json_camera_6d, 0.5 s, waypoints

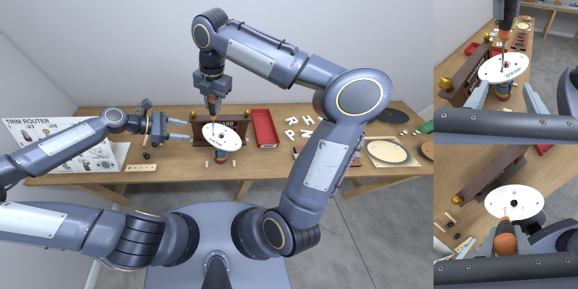R -13 -132 511, 0 55 83, 85 44 -29, 29. L -125 -55 562, 86 9 51, 23 81 -53, 60. Base. Head -3 56. Camera 728, 0 -55 -83
{"right": {"position": [-0.013, -0.132, 0.511], "rotation": [0.528, -0.706, 0.471, 0.849, 0.441, -0.291], "gripper": 0.029}, "left": {"position": [-0.125, -0.055, 0.562], "rotation": [0.460, -0.574, -0.677, 0.232, 0.814, -0.533], "gripper": 0.060}, "base": [0.000, 0.000, 0.000], "head": [-0.056, 0.983]}

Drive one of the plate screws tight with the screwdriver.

{"right": {"position": [-0.011, -0.132, 0.516], "rotation": [-0.304, -0.795, 0.526, 0.953, -0.251, 0.171], "gripper": 0.000}, "left": {"position": [-0.125, -0.055, 0.563], "rotation": [0.460, -0.574, -0.677, 0.232, 0.814, -0.533], "gripper": 0.060}, "base": [0.000, 0.000, 0.000], "head": [-0.056, 0.982]}
